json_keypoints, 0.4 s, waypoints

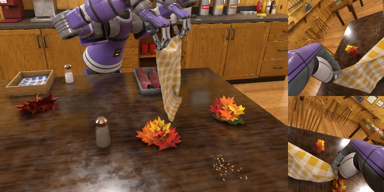R 600 -192 1053, 4 2 -100, 93 37 4, 0, tips 15 47 121, 22 55 124, 4 56 124, -13 53 122. L 531 5 1058, 5 2 -100, -98 -21 -5, 0, tips 16 -44 122, 22 -58 126, 4 -55 124, -12 -52 122. Base. Camera 1199 -807 1258, -67 60 -44, 67 75 0
{"right": {"points": [595.0, -194.2, 1172.9, 590.4, -195.3, 1052.6, 609.0, -188.0, 1053.4], "thumb": [15.3, 47.0, 121.3], "index": [21.5, 54.6, 124.1], "middle": [4.5, 56.0, 124.0], "ring": [-12.7, 52.6, 121.7]}, "left": {"points": [524.8, 2.8, 1178.0, 521.1, 2.7, 1057.6, 540.6, 6.9, 1058.7], "thumb": [15.9, -44.5, 122.2], "index": [21.6, -58.0, 125.5], "middle": [4.1, -54.6, 123.9], "ring": [-12.5, -51.7, 121.7]}, "base": [0.0, 0.0, 0.000]}

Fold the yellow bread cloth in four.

{"right": {"points": [591.9, -196.1, 1231.8, 587.8, -197.7, 1111.5, 606.8, -191.3, 1112.4], "thumb": [17.7, 57.8, 116.7], "index": [20.6, 46.2, 120.8], "middle": [4.7, 51.5, 122.1], "ring": [-12.7, 53.2, 121.7]}, "left": {"points": [528.0, 5.5, 1237.0, 524.0, 5.4, 1116.7, 543.7, 8.6, 1117.7], "thumb": [17.7, -58.5, 116.1], "index": [20.1, -45.5, 120.8], "middle": [4.4, -51.0, 122.1], "ring": [-12.5, -52.1, 121.7]}, "base": [-0.1, 0.0, 0.000]}
